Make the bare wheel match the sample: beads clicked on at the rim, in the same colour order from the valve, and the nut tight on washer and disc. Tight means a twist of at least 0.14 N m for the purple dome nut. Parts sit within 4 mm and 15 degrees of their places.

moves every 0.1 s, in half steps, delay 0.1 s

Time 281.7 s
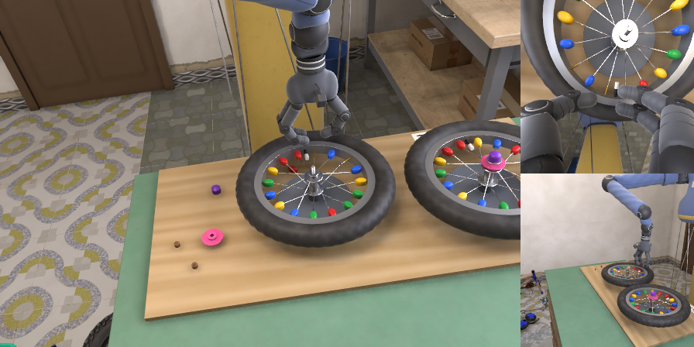C542 R514668463499600495401499487034t500471659i515528661m485527661e424536432

R494482576504522499500t500480517i500515514m500515514
R495488583504524499500m500507507
R494496579506522500500i500506504m500506504e511516500
R496500569506518500500t500497501m500505502
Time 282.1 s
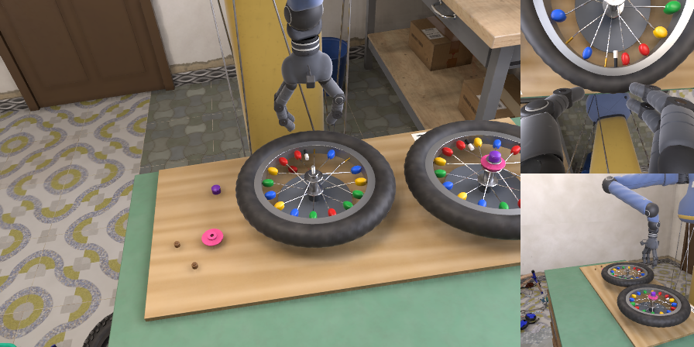C542 R512665479500600497400500503075t500448677i515547676m485546676e426538432

R496500555504514499500t500500499i500503501
R497504544503510500500
R499522523
R501544510501502501500
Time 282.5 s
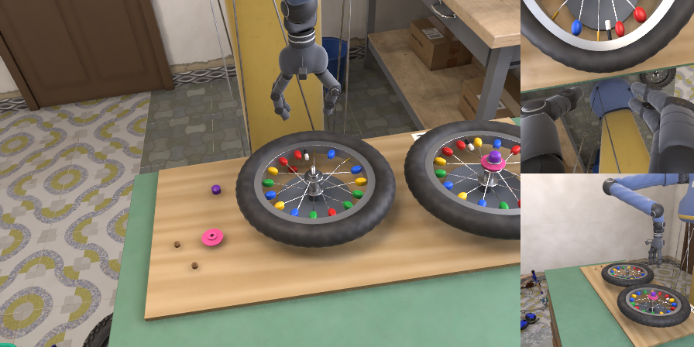C542 R511666489500600500401500512080t500448677i515550678m485550678e428541432

R500552503
R501544501
R501530501
R501518501499500499500
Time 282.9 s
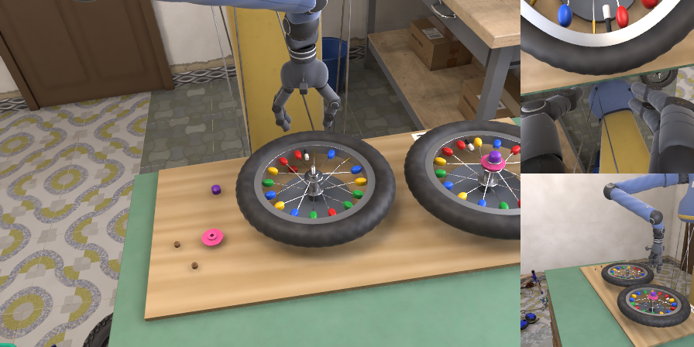C542 R511676490499600501401499513080t500448677i515550678m485550678e429549433

R503508500
R502500496
R502496490
R502498485e487488498
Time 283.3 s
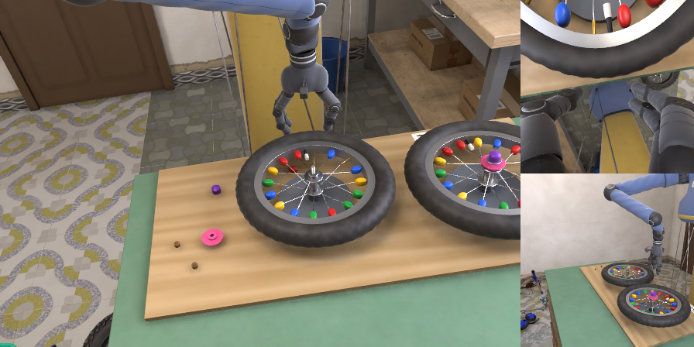C542 R511678489500600500401500513080t500448677i515550678m485550678e428551434

R502498479
R501498475
R501496469
R500498465
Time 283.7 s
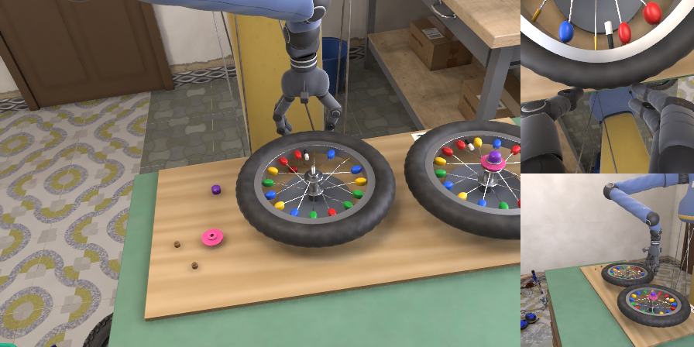C542 R511678484500600500401500513080t500448676i515550678m485550678e426549434

R502498452
R501496436
R501498434
R501498439i500498500
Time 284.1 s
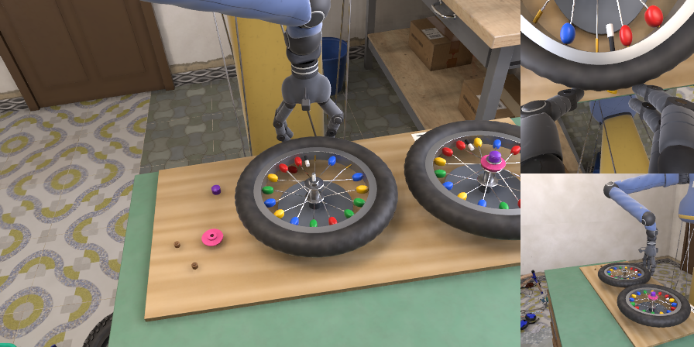C542 R511678476500600501401500512080t500449676i515552678m485550678e423547434

R501496442
R500496441
R501496442i500497500e486480499
R502496443t500499500
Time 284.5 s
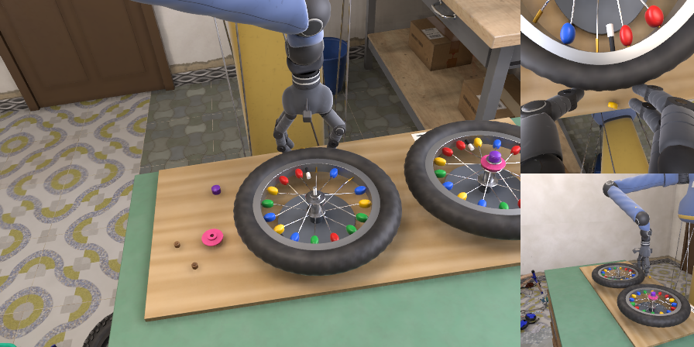C542 R511678466500600501401500512080t500449676i515552678m485550678e420545434

R502496446
R501496448t500498500
R500496453i500496500
R502496458
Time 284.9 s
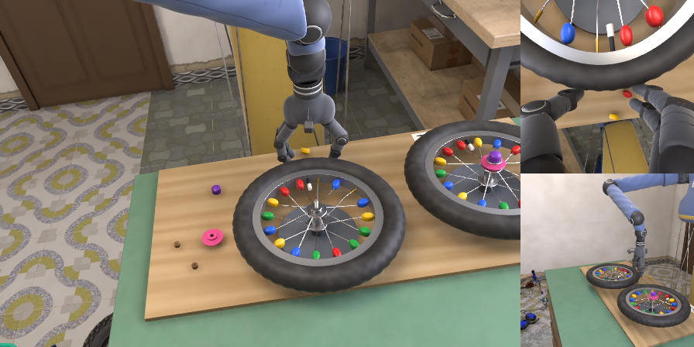C542 R512678457500600501401500513080t500448676i515552678m485550678e418542434

R503496465
R501496469
R501496477i500496500
Rt500499501
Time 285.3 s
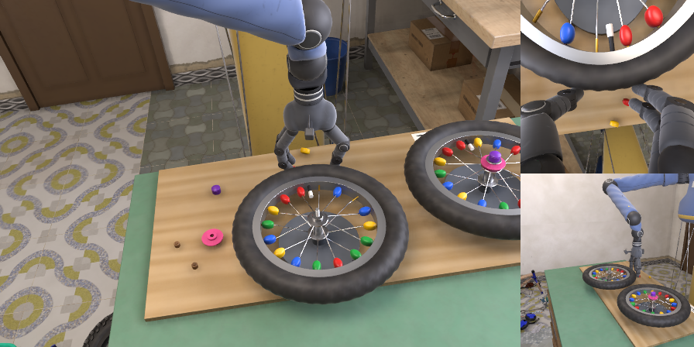C542 R512678452500600501401500513080t500448676i515551678m485550678e418541434

R502496511
R503492533
R503468538
R500442530t500501499i500501500
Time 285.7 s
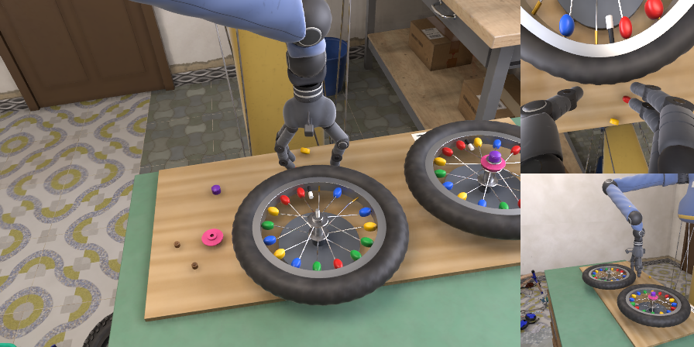C542 R512677455500600501401500513080t500447677i515548678m485550678e418542434

R501426516i500502500e490454495
R501430507e493454495
R503456503i500502500e494468497
R501484501e497490500
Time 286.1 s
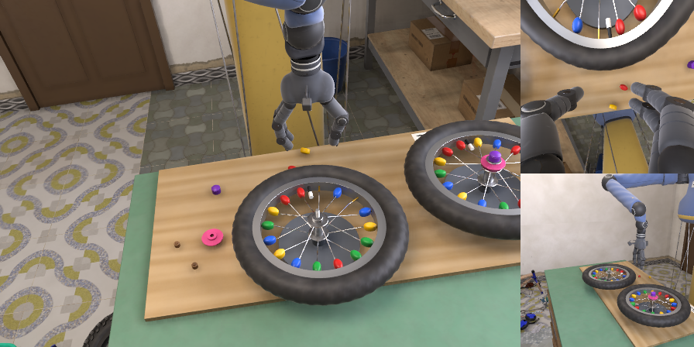C542 R512664457501600500401501513079t500448676i515549678m485550678e417534433

hold
hold
R494510505500502500500
R487524509500506500500t500504500i500496500m500496500
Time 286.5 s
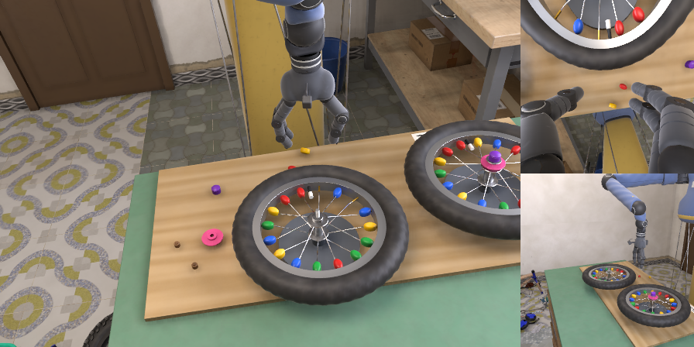C542 R511663457500600500401500513080t500448676i515550678m485550678e417532433

R478540515500508500500t500510491i500488488m500488488
R475550517500510500500t500512487i500488487m500488487
R471560519500512500500t500513484i500488485m500488485
R468566519500512500500t500510489i500490491m500489491
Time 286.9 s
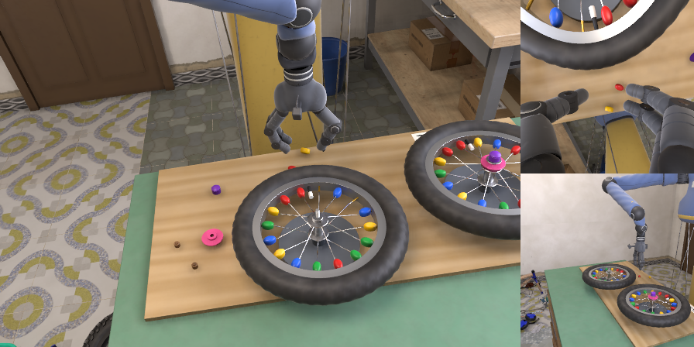C542 R507673460500600501402500519056t500460666i515538667m485538667e413538434

R471562516500512500500i500490495m500489495
R475552515499510499500t500503499i500492499m500492499e478532515
R481542512497508500500t500503501i500495500e483524511
R487530509t500504501m500498500
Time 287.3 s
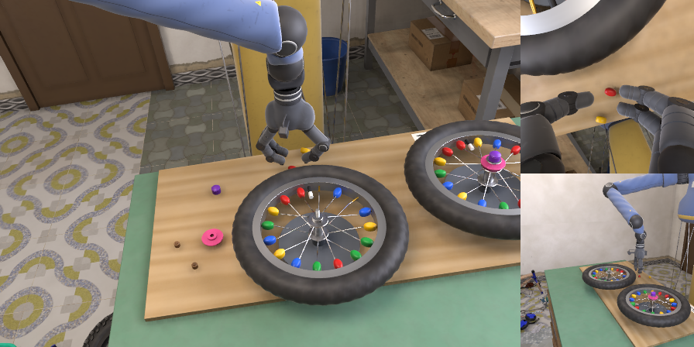C542 R500686463500600501404500527035t500468658i515526660m485526660e409547437

R493514507500502500500t500498502
R498502504t500500499i500498499m500498499
Rt500504499i500499500m500499500
Rt500504498i500499499m500499499
